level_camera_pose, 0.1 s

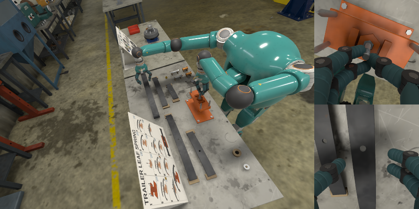R -221 719 841, -1 100 -9, -97 -3 -25, 57, tips 0 -38 145, 12 36 146, -12 36 146. L 165 688 628, -3 99 -12, -54 9 84, 0, tips 0 9 145, 12 -9 147, -12 -1 144. Base. Camera 864, -13 77 63, 99 17 0
R445680460499600491403497475057t500500500i500500500m500500500 L541672407497599488446509584000t500500500i500500500m500500500 B500500500

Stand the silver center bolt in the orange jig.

R446684459499600492403497475058 Lt500501500i500499500m500499500
